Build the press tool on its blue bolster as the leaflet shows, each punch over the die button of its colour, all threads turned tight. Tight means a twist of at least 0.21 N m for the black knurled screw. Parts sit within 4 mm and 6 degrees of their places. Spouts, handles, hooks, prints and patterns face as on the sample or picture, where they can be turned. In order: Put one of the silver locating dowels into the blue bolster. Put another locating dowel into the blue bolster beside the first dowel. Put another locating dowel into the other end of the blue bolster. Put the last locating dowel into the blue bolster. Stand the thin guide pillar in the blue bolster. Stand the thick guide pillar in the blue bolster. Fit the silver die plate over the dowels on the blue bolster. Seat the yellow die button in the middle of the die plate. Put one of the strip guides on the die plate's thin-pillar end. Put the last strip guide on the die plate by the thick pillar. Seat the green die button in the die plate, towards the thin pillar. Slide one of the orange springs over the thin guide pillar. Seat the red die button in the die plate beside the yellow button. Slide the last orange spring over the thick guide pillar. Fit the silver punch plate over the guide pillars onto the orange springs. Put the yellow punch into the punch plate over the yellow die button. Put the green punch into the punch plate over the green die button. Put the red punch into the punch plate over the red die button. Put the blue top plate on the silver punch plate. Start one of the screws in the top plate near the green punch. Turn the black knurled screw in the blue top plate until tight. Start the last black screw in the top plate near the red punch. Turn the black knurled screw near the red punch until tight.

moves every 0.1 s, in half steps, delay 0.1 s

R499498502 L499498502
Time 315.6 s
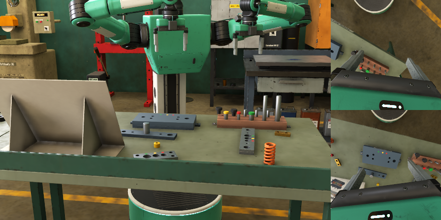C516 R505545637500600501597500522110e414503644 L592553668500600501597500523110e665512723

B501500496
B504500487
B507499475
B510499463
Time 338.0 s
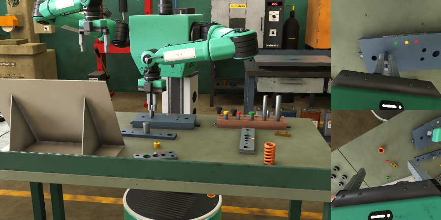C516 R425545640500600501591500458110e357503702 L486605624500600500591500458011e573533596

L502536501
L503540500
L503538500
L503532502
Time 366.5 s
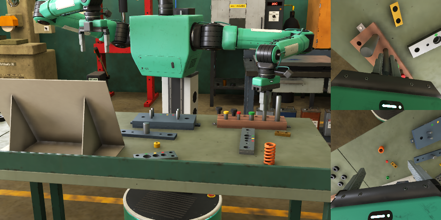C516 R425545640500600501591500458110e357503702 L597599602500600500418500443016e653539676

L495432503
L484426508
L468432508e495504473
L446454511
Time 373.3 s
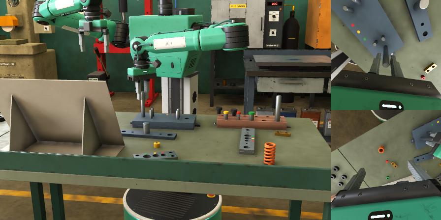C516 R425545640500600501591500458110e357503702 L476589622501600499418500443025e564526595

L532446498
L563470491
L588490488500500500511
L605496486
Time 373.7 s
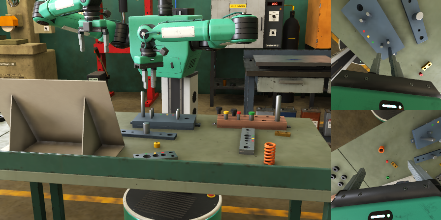C516 R424545640500600501591500458110e357503702 L486580620501600499418500443025e573520597

L611498485e616512537
L611498485e618510547
L609496484e616514556
L609496484e612516565
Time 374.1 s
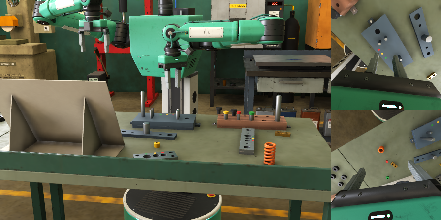C516 R425545640500600501591500458110e357503702 L510579616500600499418500443036e599522606

L609498484
L609498484
L609496484
L608496486
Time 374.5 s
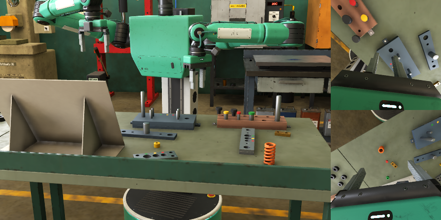C516 R425545640500600501591500458110e357503702 L534579612500600500418500443036e624527622

L610496487
L608496486
L608496486
L609496484
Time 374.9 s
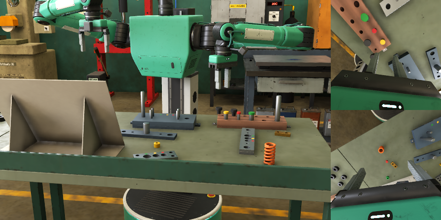C516 R425545640500600501591500458110e357503702 L559578608500600500418500443036e642533644

L609496484
L608496486e528524581
L608496486e521526570
L608496486500500500500
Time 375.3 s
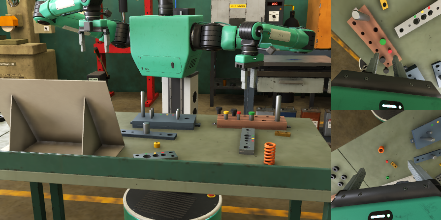C516 R425545640500600501591500458110e357503702 L583578604500600499418500443036e651538664

L605496486
L591498488
L571500490
L544508496e502506517
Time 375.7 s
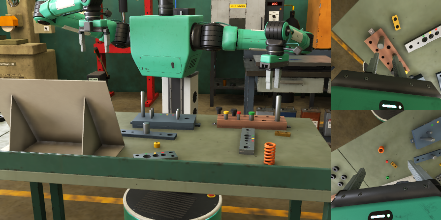C516 R425545640500600501591500458110e357503702 L605578601500600500418500443036e654541678

L518516499e501510508
L506512499e500504500
L500502503
hold
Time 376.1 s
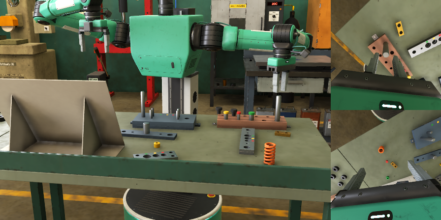C516 R425545640500600501591500458110e357503702 L610581600500600500418500443036e654542680

hold
hold
L499498502
L497498500
L496498502
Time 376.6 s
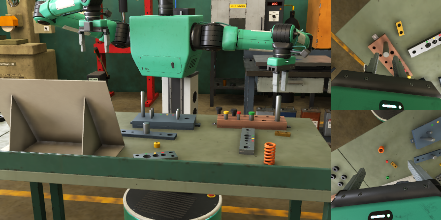C516 R425545640500600501591500458110e357503702 L609580600500600500418500443036e654542681

hold
hold
hold
L498508503
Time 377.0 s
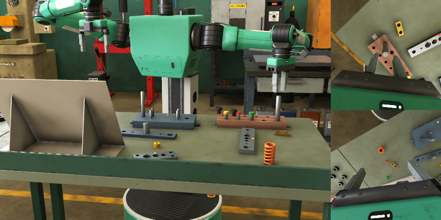C516 R425545640500600501591500458110e357503702 L609580600500600500418500443036e654542680

L498520503
L500536503
L500552503
L500560503
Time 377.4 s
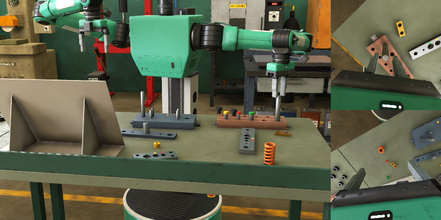C516 R425545640500600501591500458110e357503702 L609587600500600500418500443036e654542681

L499558502e500500500
L499544502e500502497
L499526502e500500497
L500510503
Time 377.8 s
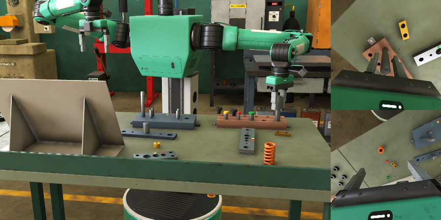C516 R425545640500600501591500458110e357503702 L609599600500600500418500443036e654541682

hold
hold
L498498503500500500464
hold
hold
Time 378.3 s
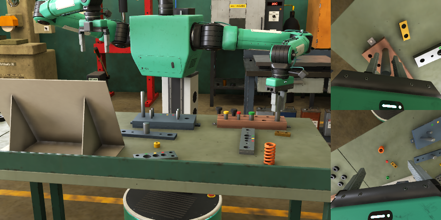C516 R425545640500600501591500458110e357503702 L609600600500600500418500443036e654541682

hold
hold
hold
L499484502
L499468502
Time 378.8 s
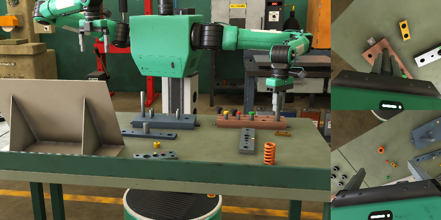C516 R425545640500600501591500458110e357503702 L609599600500600500418500443020e654541682

L495448503
L488434506
L463434509e496502476
L439444510e494502462
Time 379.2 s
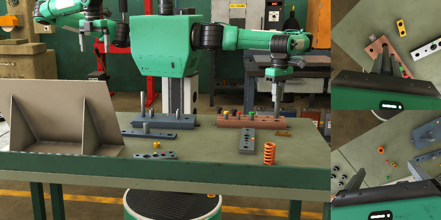C516 R425545640500600501591500458110e357503702 L607588600500600500418500443020e654541681

L416456513
L404466516
L396478520
L391490519
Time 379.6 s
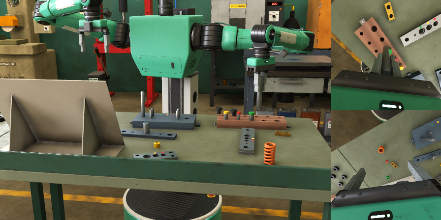C516 R425545640500600501591500458110e357503702 L588580603501600500418500443020e652540672

L392496517
L392498517
L391498519
L391500519
